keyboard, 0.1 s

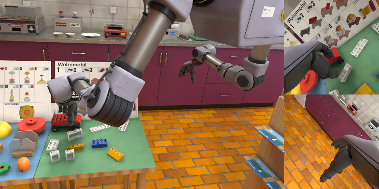R 315 448 1222, 0 100 0, -52 0 86, 96, tips 15 -12 123, 26 105 124, 5 106 125, -16 106 122, -40 102 103. L -273 511 777, -1 100 0, 15 0 -99, 52, tips 15 -14 125, 23 -80 125, 5 -82 126, -11 -40 66, -27 -38 60. Base. Camera 597, 3 43 90, 100 -7 0

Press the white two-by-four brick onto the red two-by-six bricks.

L> a11 f4 s18 z17 thumb 0 4 0 index 0 -4 0 middle 0 -3 0
